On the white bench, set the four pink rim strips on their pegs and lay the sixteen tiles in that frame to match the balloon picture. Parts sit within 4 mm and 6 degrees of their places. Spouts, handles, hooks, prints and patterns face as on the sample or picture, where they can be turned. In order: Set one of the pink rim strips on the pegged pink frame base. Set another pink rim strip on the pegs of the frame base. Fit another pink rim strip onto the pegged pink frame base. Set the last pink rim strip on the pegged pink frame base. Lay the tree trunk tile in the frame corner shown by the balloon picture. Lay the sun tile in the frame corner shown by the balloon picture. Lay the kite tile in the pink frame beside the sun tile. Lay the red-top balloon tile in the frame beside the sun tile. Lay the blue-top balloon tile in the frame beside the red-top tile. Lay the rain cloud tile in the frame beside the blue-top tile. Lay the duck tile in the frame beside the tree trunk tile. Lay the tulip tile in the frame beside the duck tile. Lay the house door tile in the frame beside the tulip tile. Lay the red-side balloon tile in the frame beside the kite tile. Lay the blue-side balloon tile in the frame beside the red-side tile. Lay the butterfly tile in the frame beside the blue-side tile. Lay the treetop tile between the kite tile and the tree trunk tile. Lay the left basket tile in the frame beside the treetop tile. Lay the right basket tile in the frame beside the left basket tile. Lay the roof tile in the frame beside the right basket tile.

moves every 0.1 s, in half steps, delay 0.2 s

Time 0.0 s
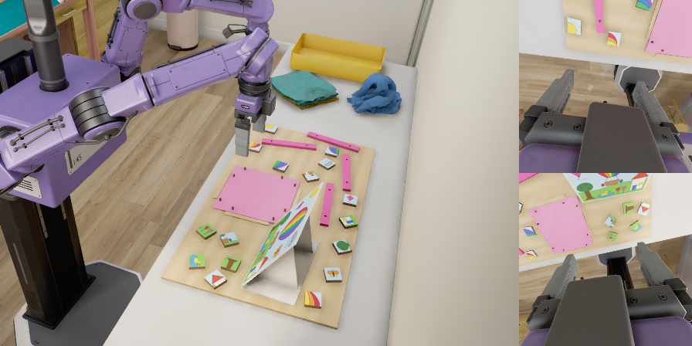C538 R506662487500600500466500406094e429636466 L507683599500600500467500406094e434610561

hold
R500496500 L500496500
R500484500e500484500 L500484500e500484500
R500468500e500468500 L500468500e500468500
R500450500e500452500 L500450500e500452500
R498436500e502450509 L498436500e498444501
R500434500e503448511 L498434500e498444501
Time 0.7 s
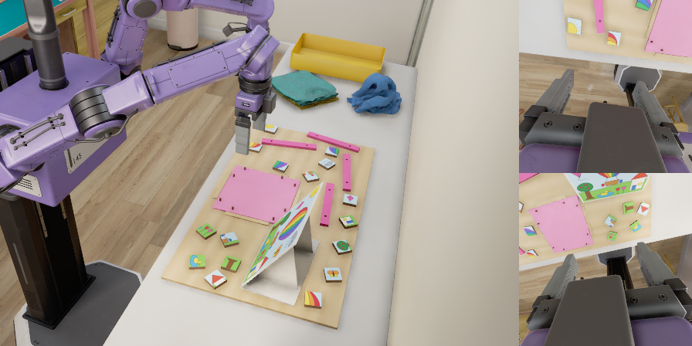C538 R506660487500600500466500406094e430634466 L507680599500600500467500406094e434609561

R500436500e502448509 L500436500e498442501
R500440500e500446506 L500440500e500444502
R500444500e500446502 L500444500e500446500
R500448500e500446498 L500448500e500446500
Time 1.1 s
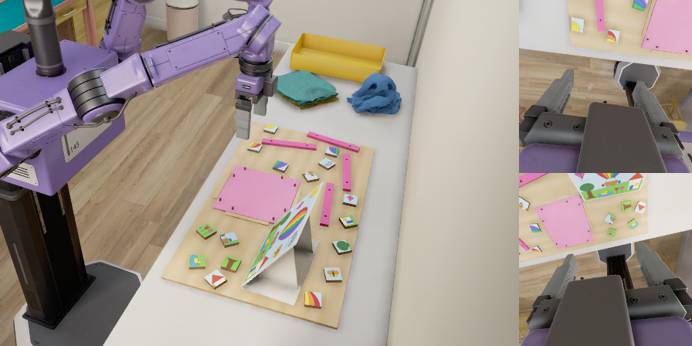C538 R506649487500600500466500406094e430625468 L507670599500600500467500406094e434599561

R500446500e500446498 L500446500e500446500
R500448500e499444498 L500448500e500446500
R500448500e499444498 L500448500e500446500
R500456500e497440489 L498456500e502448499
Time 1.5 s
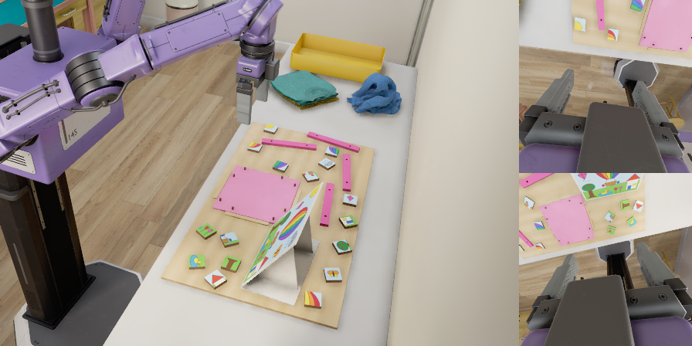C538 R506640488500600500466500406094e430616468 L507661599500600500467500406094e434590561

R500468500e497452487 L498470500e503458497
Re497472489
hold
R500500500
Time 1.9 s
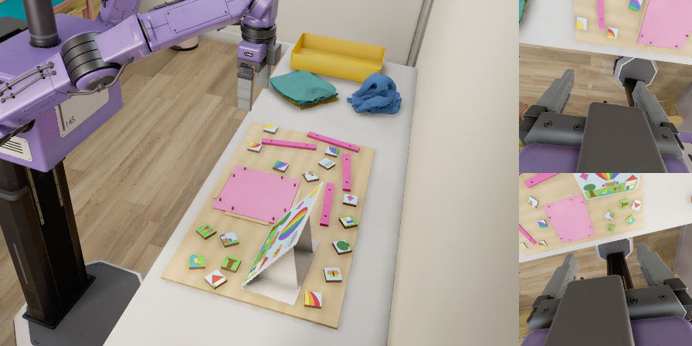C538 R506633488500600500466500406094e430607467 L507653599500600500467500406094e434581561

hold
hold
hold
L500498500 B501500500
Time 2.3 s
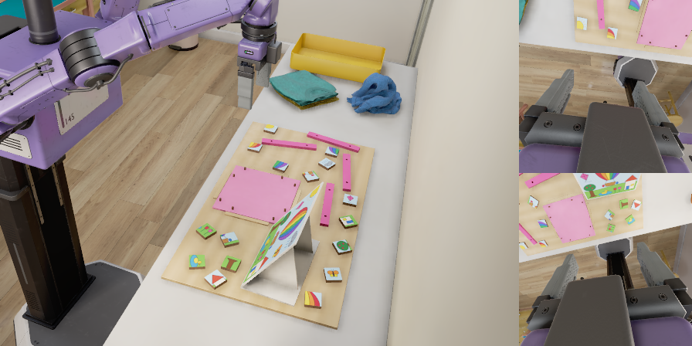C538 R506632488500600500466500406094e430606466 L507653599500600500467500406094e434580561

B510500500
B525500500
B539500500
B544500500
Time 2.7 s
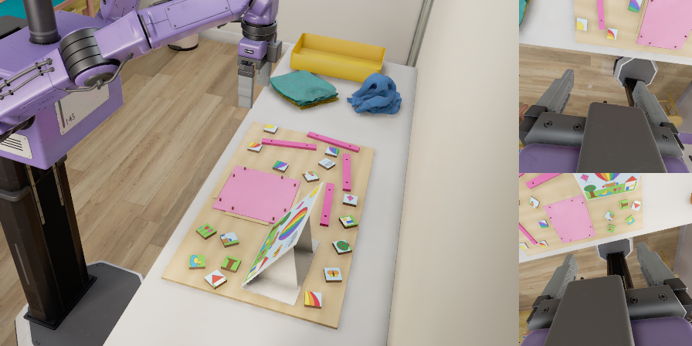C538 R507631487501600500466500406094e431606466 L508652599501600500467500406094e435580561

B540500500
B528500500
B512500498
B501500486
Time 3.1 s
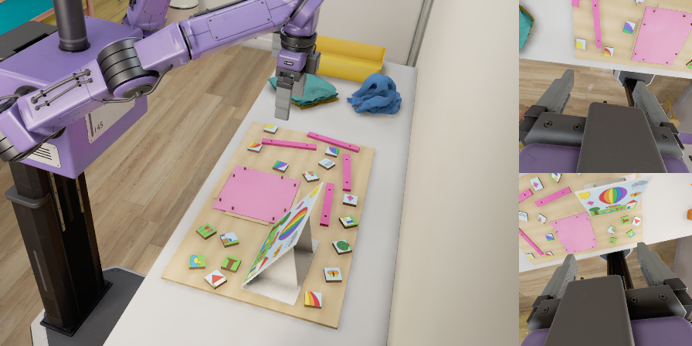C538 R526633480499600500466500406094e447606460 L528653592499600500467500406094e451580555

B498500468
R486492498 L488494499 B499500451
R505504487 L507500487 B500500443
R514510485 B500500446
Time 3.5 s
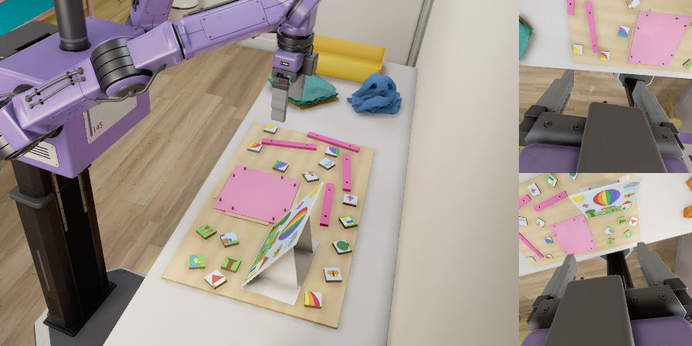C538 R521631474501600499461500408094e447605457 L529652585501600499461500408094e455580551

B500500459
R494496507 L494498507 B500500479
hold
R497496512 L495500511
